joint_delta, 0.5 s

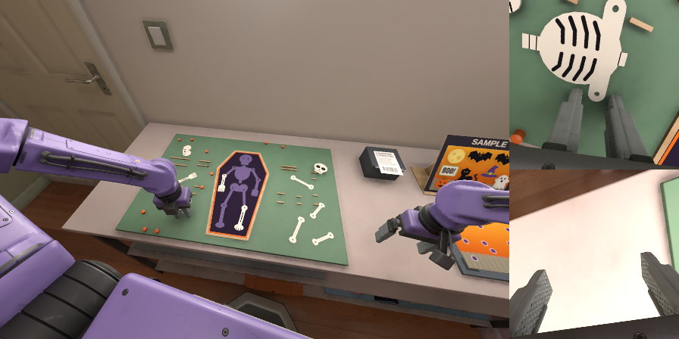R joints 162 24 -3 127 -25 -44 31, 399 -304 899, 0 0 -100, 0 100 0, 94. L joints 163 49 -12 136 -67 -48 -104, 336 338 824, 0 0 -100, 35 -94 0, 27. Torso joints 698. Base. Head 16 50. Camera 124 22 1409, 61 18 -77, 28 -96 0

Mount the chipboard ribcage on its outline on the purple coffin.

R499500501499501499500500 L498501499499497502500473 B500500500
